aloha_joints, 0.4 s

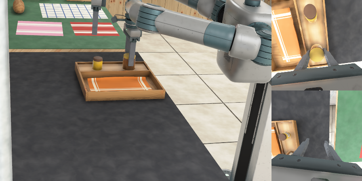R joints 99 57 -92 86 -86 96 -147, 643 -449 151, 1 0 -100, -7 -100 0, 69. L joints 96 -19 -99 74 99 -81 100, 486 -268 67, 0 0 -100, 13 -99 0, 57. Torso joints 616. Base. Camera 776 1688 835, -15 -89 -42, -99 13 9
[1.683, -0.332, -1.721, 1.300, 1.721, -1.420, 1.741, 0.45, 1.734, 0.993, -1.609, 1.502, -1.496, 1.667, -2.564, 0.54, 0.616, 0.000, 0.000, 0.000]

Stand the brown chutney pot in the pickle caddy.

[1.676, -0.332, -1.724, 1.300, 1.714, -1.417, 1.742, 0.37, 1.749, 0.991, -1.636, 1.497, -1.485, 1.656, -2.568, 0.54, 0.617, 0.000, 0.000, -0.001]
